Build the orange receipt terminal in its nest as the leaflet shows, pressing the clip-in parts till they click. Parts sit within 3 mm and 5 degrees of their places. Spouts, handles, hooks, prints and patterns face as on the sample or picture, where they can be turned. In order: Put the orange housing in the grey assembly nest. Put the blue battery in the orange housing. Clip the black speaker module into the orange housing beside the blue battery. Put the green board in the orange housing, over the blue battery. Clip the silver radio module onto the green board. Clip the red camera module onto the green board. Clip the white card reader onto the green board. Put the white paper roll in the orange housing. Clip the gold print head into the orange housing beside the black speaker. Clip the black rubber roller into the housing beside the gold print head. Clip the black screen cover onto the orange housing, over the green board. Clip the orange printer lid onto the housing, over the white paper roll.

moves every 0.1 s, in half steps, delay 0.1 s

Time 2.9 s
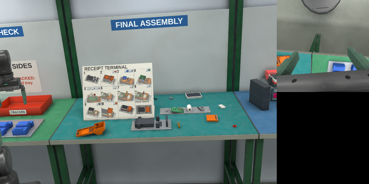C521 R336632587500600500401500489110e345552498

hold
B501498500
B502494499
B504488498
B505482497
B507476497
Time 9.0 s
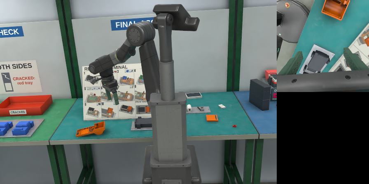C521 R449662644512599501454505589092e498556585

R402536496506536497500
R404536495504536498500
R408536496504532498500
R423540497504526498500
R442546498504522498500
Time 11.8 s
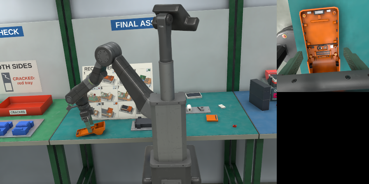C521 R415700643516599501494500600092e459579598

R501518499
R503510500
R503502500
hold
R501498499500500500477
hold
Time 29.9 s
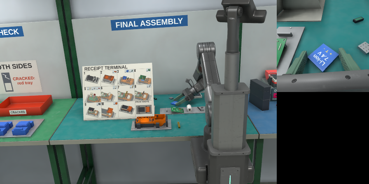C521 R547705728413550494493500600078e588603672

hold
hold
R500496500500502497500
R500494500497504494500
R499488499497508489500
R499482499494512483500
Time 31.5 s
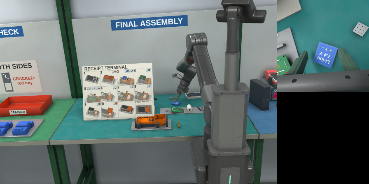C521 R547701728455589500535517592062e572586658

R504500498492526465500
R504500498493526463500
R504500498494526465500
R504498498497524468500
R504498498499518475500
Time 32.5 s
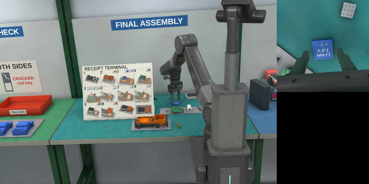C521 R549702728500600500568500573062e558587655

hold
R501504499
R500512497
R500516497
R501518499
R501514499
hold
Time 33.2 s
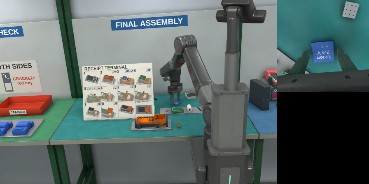C521 R548705728500600500568500573062e557588656

hold
R501496499500498500481
hold
hold
hold
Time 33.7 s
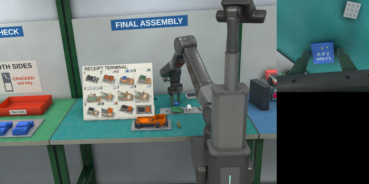C521 R548706728500600499568500574054e557589657

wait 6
R503498497
hold
hold
hold
R501486499
R503470497
R504444490500496500500
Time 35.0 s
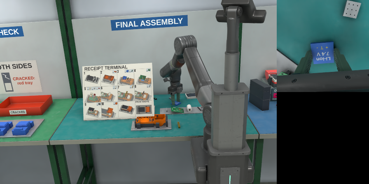C521 R549705728500600499568500574048e558588656

R506428479500488500500
R512436449500470500500
R520458417500452500500
R522478397500438500500
R515490393500432500500
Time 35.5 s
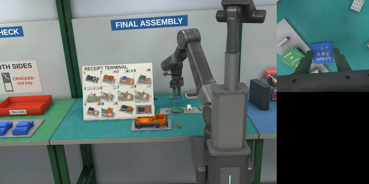C521 R551691718500600500551500586048e561576645

R493496396500430500500
R471496402499428499500
R449496408497426500500
R433496416497426500500
R424496424499428501500
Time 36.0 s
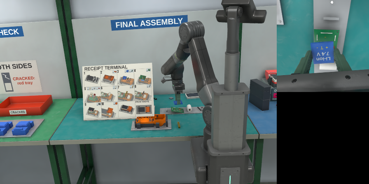C521 R547689691500600500487500599048e561565627

R418496429499430501500
R413496435499432501500
R410496438500434500500
R407496441500436500500
R409496442499436501500
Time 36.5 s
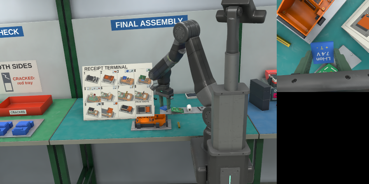C521 R524689673501600500429501571048e553563616

R409496442499438501500
R412498445499440501500
R420502451499446501500
R436508460499454501500
R459514473499470501500
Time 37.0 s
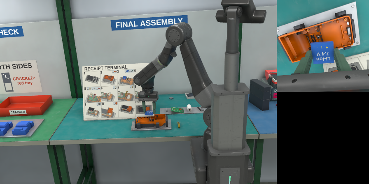C521 R500689658501600500402501522048e543564609

R480518487500484503500
R494512495
hold
hold
hold
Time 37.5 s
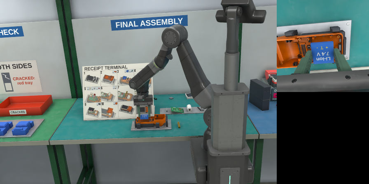C521 R494692654500600500400500507048e539566608

hold
hold
R503500500
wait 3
R500506500501500499500
R499516499501498499500
R500520497
R501516499
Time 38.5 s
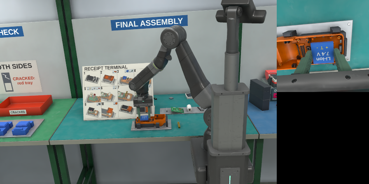C521 R494694654501600500400501506048e537567609

R503508500
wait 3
R501498499500500500510
R501498499500500500504
hold
hold
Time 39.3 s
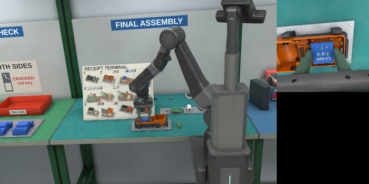C521 R494696654501600500400500506048e536568610

hold
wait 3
R503488500
R506474503500502500500
R527462512499506501500
R553460525499512501495
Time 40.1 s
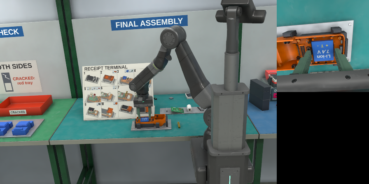C521 R494694654501600500400501507052e537567609

R579474535496518502500
R592490542496520502500
R598500547496522502500
R597502552496522502500
R591504558494524500500
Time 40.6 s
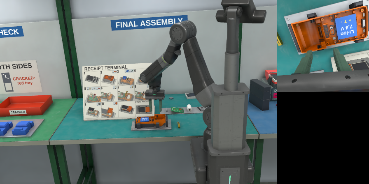C521 R514688664498600497403499522047e550563612

R584504565494524500500
R575504575496526502500
R565506585497526503500
R554506591496528502500
R545508596494528503500
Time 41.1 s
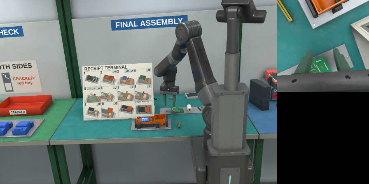C521 R535690683495600493410499544047e558565625

R532508601496528504500
R525510602497526503500
R516510603497526503500
R509510604496526504500
R502510606496528504500
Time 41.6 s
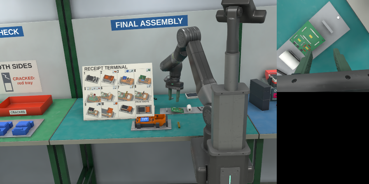C521 R543692711490599490424499565047e560576644

R495512605496528502500
R480514601496526502500
R462514596497526503500
R442516583499524504500
R426516568500522503500
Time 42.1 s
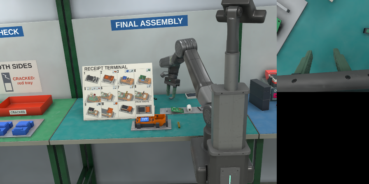C521 R540696739485598488443501582047e558596663

R423516554500518503500
R429514544501514501500
R439510533501510501500
R447506525501506501500
R460504517501504501500
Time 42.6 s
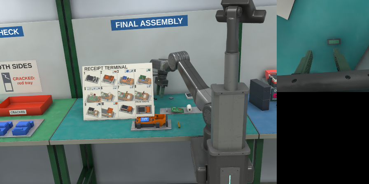C521 R521700753482598490456501590047e549615672

R471504511501504501500
R486502503
R497498500
hold
hold
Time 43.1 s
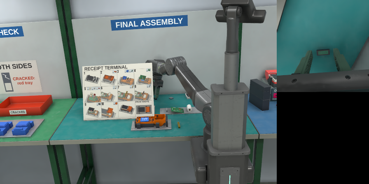C521 R514702756481598491459500591047e546622673

hold
hold
hold
R501496496
hold
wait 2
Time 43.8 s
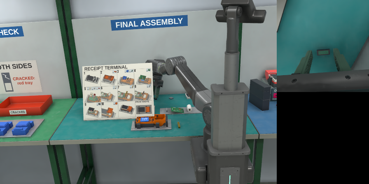C521 R514701756481598491459500591047e546621673

R501506499
R500514497
R500518497
R500516497
R501510499
hold
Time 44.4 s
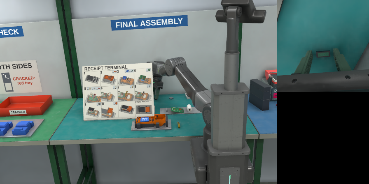C521 R514705756481598491459500591047e545623673

R503498497501500499500
R503496497501500499460
R501496499500500500460
R501498499500500500460
R503500497500500500463
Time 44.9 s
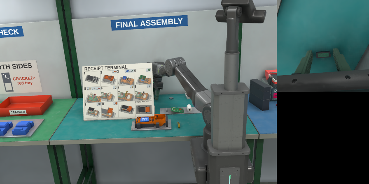C521 R514705756482598491459500591037e545623673

hold
hold
hold
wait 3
R503486497
R510472495
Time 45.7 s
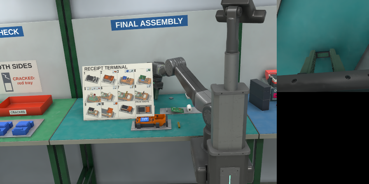C521 R514705756482598491459500591031e545623673

R533460485
R563462471
R586466460499502501500
R597476451499504501500
R593480439500504500500
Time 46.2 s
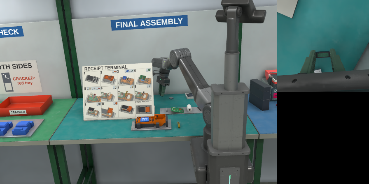C521 R528697750481598491460500591031e552609669

R581480425500506500500
R562480410499508499500
R546482398499512499500
R529484390499514499500
R517486388500514500500
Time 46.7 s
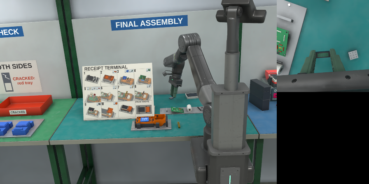C521 R545693727480598493467500594031e563586656

R504488387499514499500
R499488387499514499500
R493488387500514500500
R487488387500514500500
R480488389499514499500
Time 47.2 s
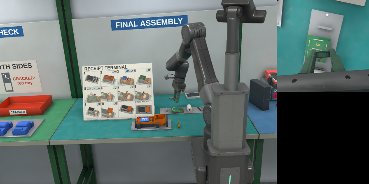C521 R545690697480598496480500598031e565569635

R473488391497516500500
R461488395499516501500
R448488400500514500500
R435488412500514500500
R421488424500514500500
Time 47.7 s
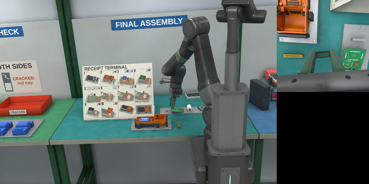C521 R535687670480598499494500600031e565559615

R409490440500512500500
R401492451500510500500
R407498460499510501500
R421504468499508501500
R450514481500506503500
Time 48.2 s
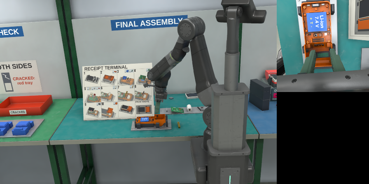C521 R511685655481598501505500600031e558558604

R477520490
R493514496
R499504499500500500500
hold
hold
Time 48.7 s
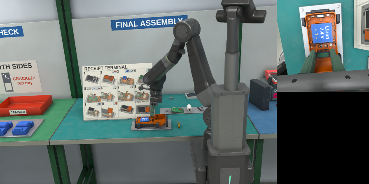C521 R505689653480598501507500600031e552560605

hold
hold
R504500501
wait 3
R501508499
R501518499
R501526499
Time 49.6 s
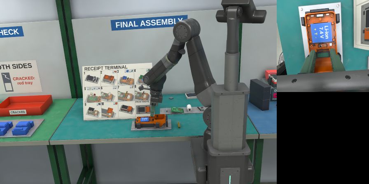C521 R505689653480598501507500600031e552560606

R501528499
R501528499
R503526500
R503524500
R503528500
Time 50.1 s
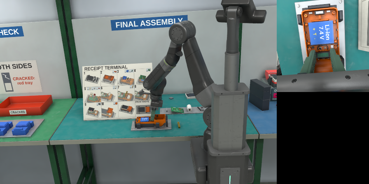C521 R505696653480598501507500600031e548562609

R503530500
hold
hold
R501528499498500496510
R501528499498500496503
R501524499
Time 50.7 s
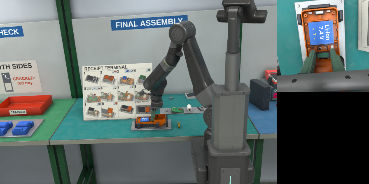C521 R505696653479598502506500600031e547563609

R501518499
R500512500
R500504500
R500500500
hold
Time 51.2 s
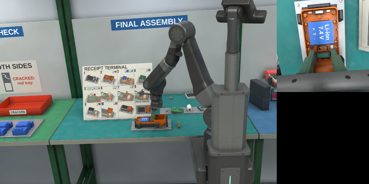C521 R505696653481598501506500600035e547563609

hold
hold
R501490499
R503476500
R509458508
R521448519
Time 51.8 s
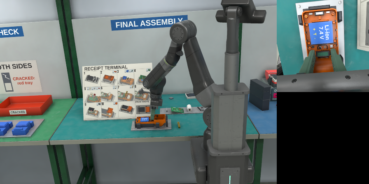C521 R505693653481598501506500600034e549562608

R542462539
R563484559501500501540
R573500571501500501540
R575504572500500500540
R575506572500500500540
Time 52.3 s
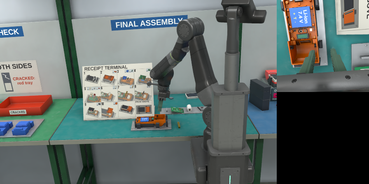C521 R519687667480598501506500600034e557559610

R573506571500500500540
R573506571500500500529
R573506571
R567510565
R562516557
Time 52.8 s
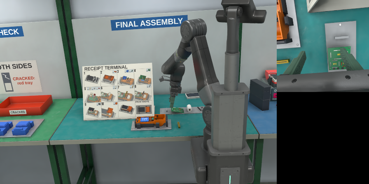C521 R539689687479598501506501600082e563563623

R547530544
R532540530
R518538516
R509528505
R503514497
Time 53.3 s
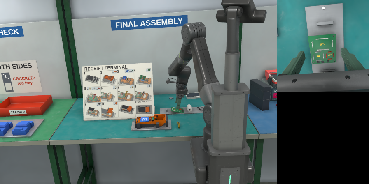C521 R548697696480598501506500600082e565569635

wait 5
R500500497
hold
R500498497
hold
hold
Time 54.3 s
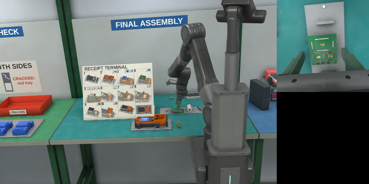C521 R548699696480598501506500600082e565569636

R501510499
R501520499501500501500
R501524499
R501520499
R500512497
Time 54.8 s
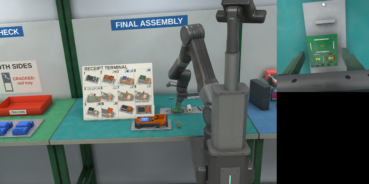C521 R548703696479598502506500600082e564571638

hold
hold
R501498499500500500481
hold
hold
hold
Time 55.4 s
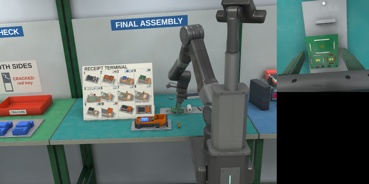C521 R548704696479598501506500600082e564572639

hold
hold
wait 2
R501486499
R498470496
R492446485
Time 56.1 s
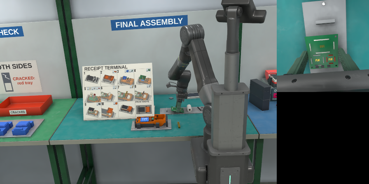C521 R548702696479598501506500600067e564571639

R483434471500500497500
R467448445500500494500
R450472421500500492500
R442486410498500490500
R437492412500500492500
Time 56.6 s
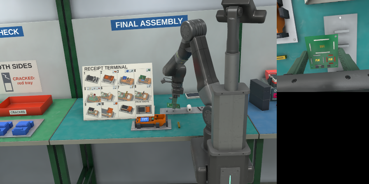C521 R539691682484599502506499600067e563563624

R432496418498500493500
R425496425498500493500
R416496435498500490500
R409496445498500490500
R404496457500500492500
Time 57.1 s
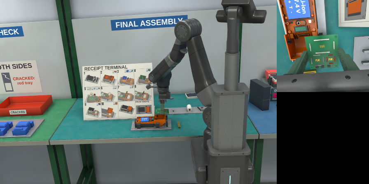C521 R518690663493600501507500600067e555561611

R404498465498500493500
R413502471498500493500
R427508476500500494500
R453514483
R476518491
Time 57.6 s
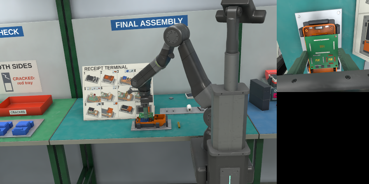C521 R495691654500600500507500600067e541565608

R491512497
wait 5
R503498500
hold
R503500500
hold
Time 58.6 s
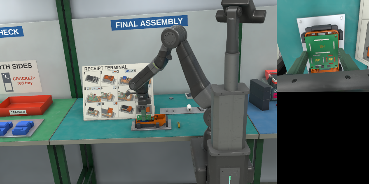C521 R494693654500600500507500600067e538567608

hold
R503504500499500499500
R503510500
R501514501
R503512500
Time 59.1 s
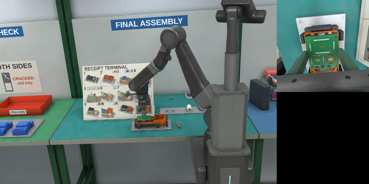C521 R494695654500600500507500600067e537567609

R501508499
R501502499
hold
hold
R503500500500500500510
R503500500500500500507
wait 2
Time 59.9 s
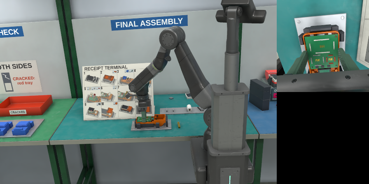C521 R494696654500600500507500600067e536568610

hold
hold
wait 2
R501486499
R504472501
R527464512500496500500
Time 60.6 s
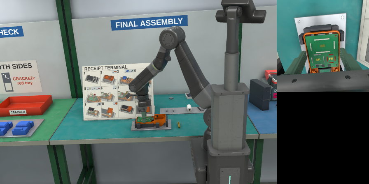C521 R494695654501600500507500600074e536568609

R557466523500492500465
R582478535500488500500
R596492540500486500500
R601502544500486500500
R601504547500486500500
